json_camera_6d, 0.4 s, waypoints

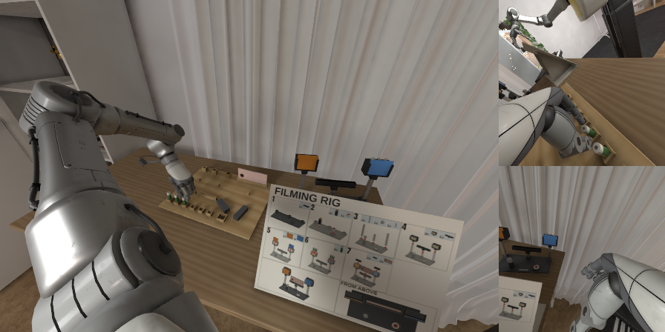R 533 109 318, -26 73 64, 56 -42 71, 104, tips 9 -10 133, 25 112 135, 7 113 135, -11 113 131. L -267 126 773, 0 84 55, -79 -33 52, 13, tips 15 -30 134, 16 -71 135, 7 -47 80, -11 -43 71. Base. Head 46 33. Camera 586, 0 -84 -55
{"right": {"position": [0.533, 0.109, 0.318], "rotation": [-0.787, -0.543, 0.294, 0.559, -0.423, 0.713], "gripper": 0.104, "thumb": [0.009, -0.010, 0.133], "index": [0.025, 0.112, 0.135], "middle": [0.007, 0.113, 0.135], "ring": [-0.011, 0.113, 0.131]}, "left": {"position": [-0.267, 0.126, 0.773], "rotation": [-0.613, 0.433, -0.661, -0.790, -0.332, 0.515], "gripper": 0.013, "thumb": [0.015, -0.030, 0.134], "index": [0.016, -0.071, 0.135], "middle": [0.007, -0.047, 0.080], "ring": [-0.011, -0.043, 0.071]}, "base": [0.000, 0.000, 0.000], "head": [0.809, 0.572]}

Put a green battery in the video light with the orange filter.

{"right": {"position": [0.533, 0.109, 0.318], "rotation": [-0.787, -0.543, 0.294, 0.559, -0.423, 0.713], "gripper": 0.104, "thumb": [0.009, -0.010, 0.133], "index": [0.025, 0.112, 0.135], "middle": [0.007, 0.113, 0.135], "ring": [-0.011, 0.113, 0.131]}, "left": {"position": [-0.267, 0.125, 0.773], "rotation": [-0.613, 0.434, -0.660, -0.790, -0.333, 0.515], "gripper": 0.006, "thumb": [0.016, -0.034, 0.134], "index": [0.016, -0.067, 0.135], "middle": [0.007, -0.047, 0.080], "ring": [-0.011, -0.043, 0.071]}, "base": [0.000, 0.000, 0.000], "head": [0.809, 0.572]}
